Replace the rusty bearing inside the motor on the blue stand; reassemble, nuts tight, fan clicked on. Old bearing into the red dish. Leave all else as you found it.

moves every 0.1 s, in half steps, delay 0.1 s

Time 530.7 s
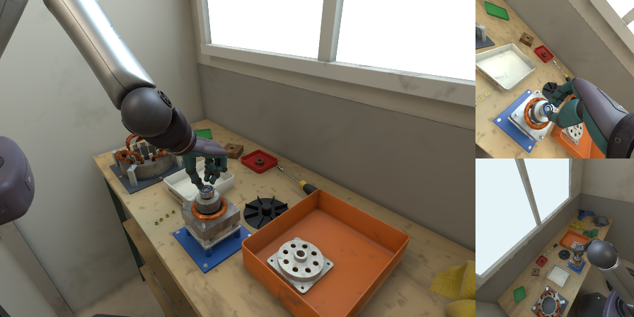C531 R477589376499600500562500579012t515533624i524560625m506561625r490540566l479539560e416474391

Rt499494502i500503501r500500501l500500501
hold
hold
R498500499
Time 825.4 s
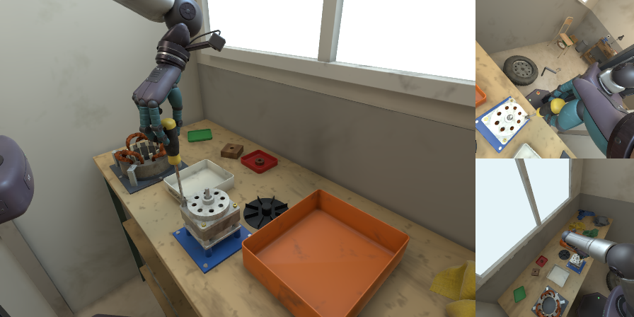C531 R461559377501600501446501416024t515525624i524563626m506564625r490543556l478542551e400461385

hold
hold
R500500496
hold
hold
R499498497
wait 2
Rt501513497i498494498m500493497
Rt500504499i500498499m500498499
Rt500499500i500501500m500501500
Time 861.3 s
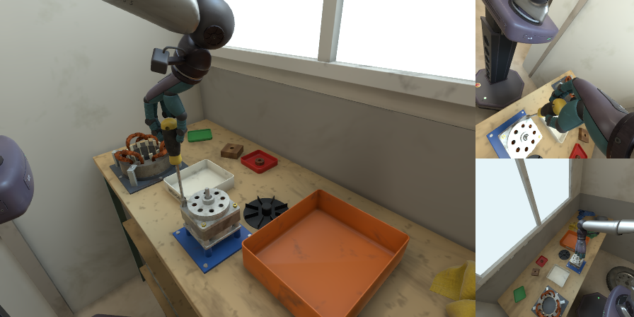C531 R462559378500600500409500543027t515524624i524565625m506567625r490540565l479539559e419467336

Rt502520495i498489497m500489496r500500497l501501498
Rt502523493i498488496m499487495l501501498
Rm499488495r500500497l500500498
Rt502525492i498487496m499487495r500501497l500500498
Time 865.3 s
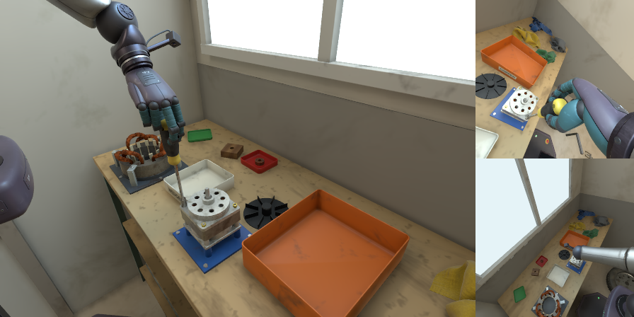C531 R462559378500600500562500422025t514525624i524563625m506566625r490543556l478542551e383451364

R496498498500614500500t506535486i497484494m499481491
R496498498500612500500t508535486
R498498499500612500500
R499498497499606502500t513535487m499480491
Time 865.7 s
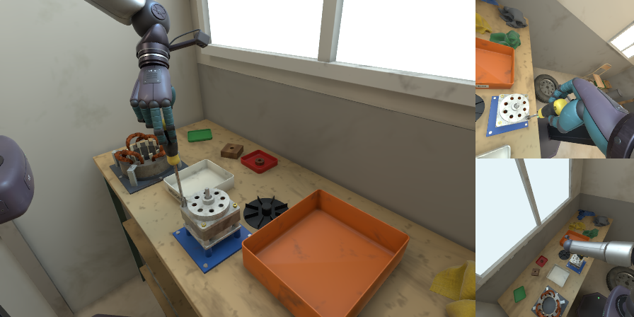C531 R462559378501600500501500400024t508526623i524562625m506567625r490543556l478542551e393455373

R499498497500476500500
Rt517535487m499480491
R494498499
R494498499500470500500
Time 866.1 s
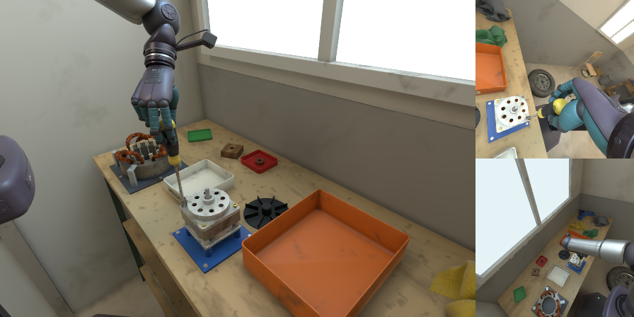C531 R462559377501600500497500400024t512525624i524563625m505566625r490543556l478542551e396456375

hold
R501500498500494500500
R499500497500486500500i497483494m500482492
R498498499500476500500
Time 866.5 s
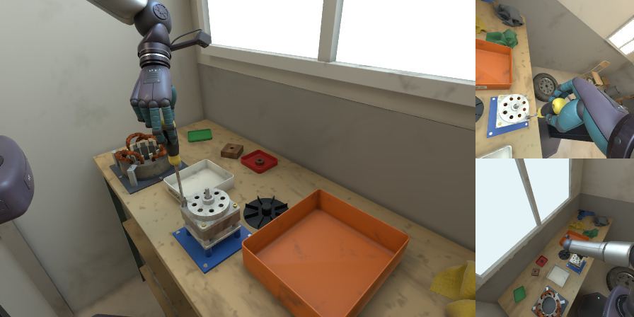C531 R462559378501600500505500400024t515525624i524563625m505565625r490543556l478542551e394455374

R500498500499468502500
R502498501499468502500t507535486i496482493
hold
hold
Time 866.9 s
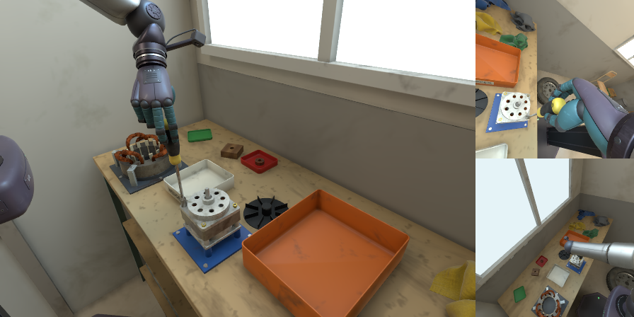C531 R462559378500600500520500402024t518525624i524564625m504564625r490543556l478542551e392454372

R498498499500494500500t503534487i497482493m501485493
Rt501526491i497486495m501489495r500500499
Rt500525491
R499498497
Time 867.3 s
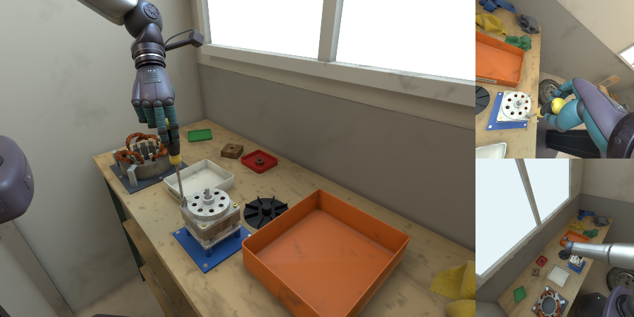C531 R462559378500600500524500403025t519525624i524564625m505564625r490543556l478542551e391454372

Rt500516496i499491497m501493497
Rt501503500i500499500m500499500
Rt501499500i501502500m500501500
Rt501497500i500504500m499503500
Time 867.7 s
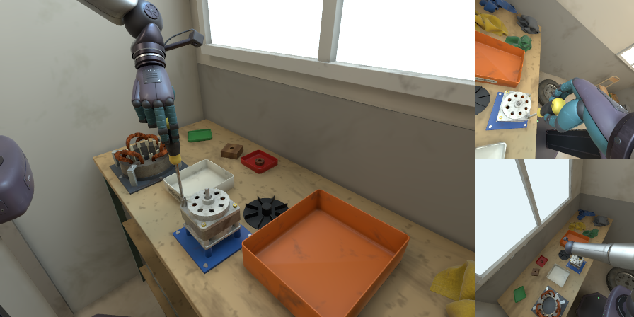C531 R462559378500600500524500403027t518523625i524565625m505565625r490543555l478542551e391454372

Rt500494500i500507500m500507500r500499502l500499501
R499500497t498495500i500507500m501508500r500499504
Rt497499500i500504500m502505500r500498507l501498505
Rm501501500r500500505l501499503
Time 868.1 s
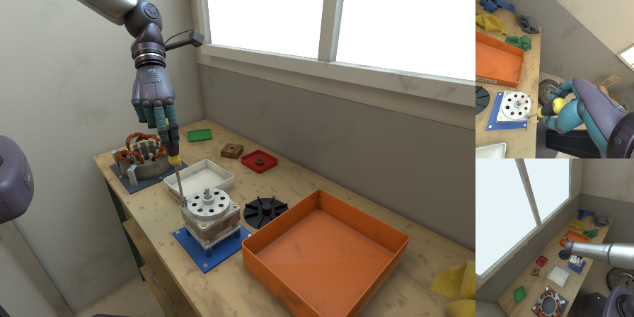C531 R462559378500600500524500403040t518518625i524572625m505573625r490542558l478541552e391454372

Rt498502500m501499500r500499503l501499506
Rr500500502
Rt499501500r500500502l500499504
Rr500500502l500500502
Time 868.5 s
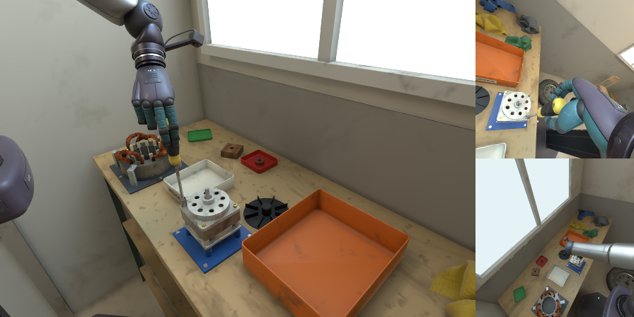C531 R462559378500600500524500403038t516520625i524573625m506573625r490541563l479540558e391454372

Rr500500502
Rl501500501
Rr500499501
Rt500505500i500495500m500495500r500499501
hold
Rt500505500i500495500m500495500
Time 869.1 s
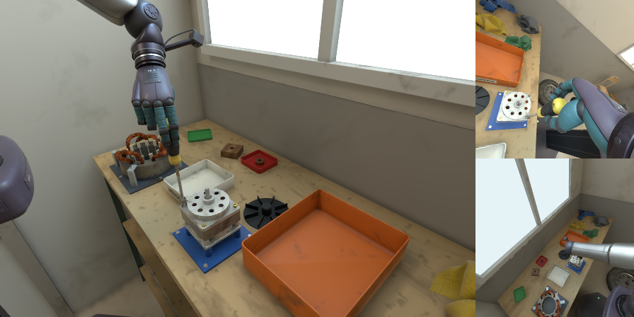C531 R462559378500600500524500403036t515521625i524572625m506572625r490540566l479539560e391454372

Rt499500500i500495500m500499500
Ri500495500
Ri500497500
Rt501509498m500496499l500500499
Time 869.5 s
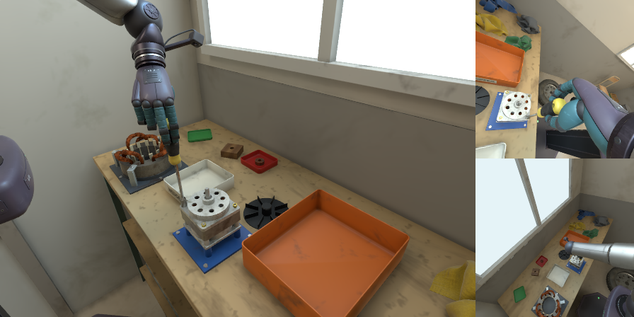C531 R462559378500600500524500403030t515522625i524565626m506569626r490540566l479539560e391454372

Rt502516497i499496499m500493498r500500497l500500497
Rt502518496i499495498m500492497
Ri499494498r500500497
Rt502516496i499492498m499491497r500500497l501501497
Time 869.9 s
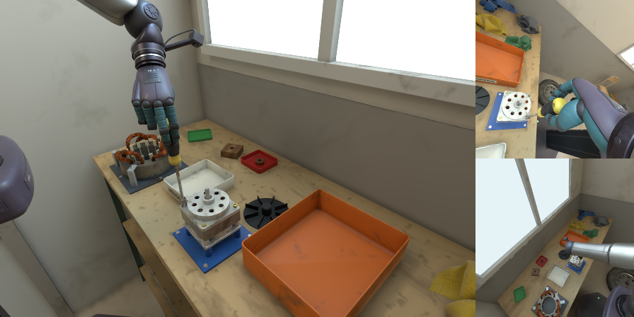C531 R462559378500600500524500403027t515525624i524566625m507568625r490540563l479539557e391454372

Rt502517496
Rr500500497
Rm500491497r500500497l500500498
Rt501518495i498492497l500500498
Ri498491497m500490497r500501497l500500498
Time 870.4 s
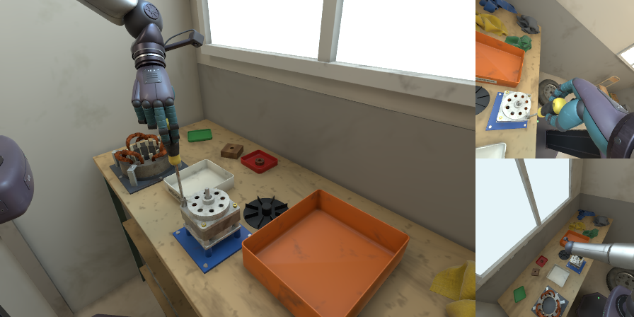C531 R462559378500600500524500403026t515525625i524566626m506568625r490540560l479540554e391454372

Rl500501498
R499498497
R499496497
R499492497r499501499l500501499
R499490497
R499486497
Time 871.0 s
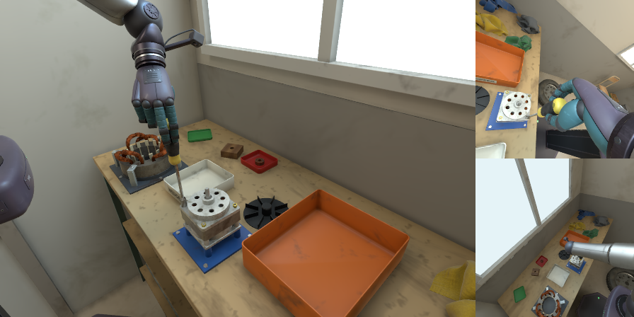C531 R462559378500600500524500403026t515525624i523565625m506568626r490541557l478541551e391454372

R499486497r500502499
R498484499
R498484499
hold
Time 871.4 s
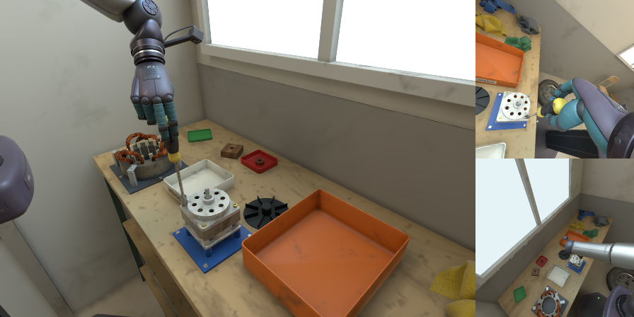C531 R462558378500600500524500403026t515525624i523565625m506568626r490543556l478542551e390453371

hold
hold
hold
R499470497500482500500
